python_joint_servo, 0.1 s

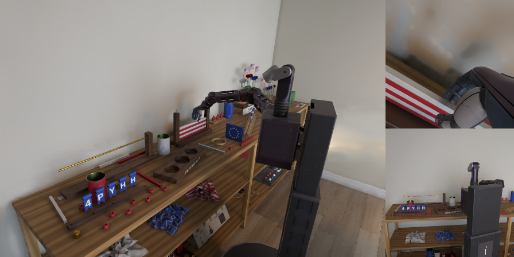R joints 109 60 -119 77 80 -45 47, 609 -389 136, 8 12 -99, 94 -35 4, 25, tips 13 20 104, 17 58 105, 4 57 105, -11 58 102, -23 60 92. Torso joints 632. Base. Camera -12 1081 701, 37 -85 -37, -91 -41 3
arm.servo_j([1.901, 1.047, -2.079, 1.338, 1.403, -0.785, 0.820])
arm.gripper.move(0.025)
arm.move_thumb(0.013, 0.020, 0.104)
arm.move_index(0.017, 0.058, 0.105)
arm.move_middle(0.004, 0.057, 0.105)
arm.move_ring(-0.011, 0.058, 0.102)
arm.move_little(-0.023, 0.060, 0.092)
torso.move(0.632)
base.move(0.000, 0.000, 0.000)

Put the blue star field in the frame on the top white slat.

arm.servo_j([1.952, 1.099, -2.107, 1.438, 1.273, -0.890, 1.027])
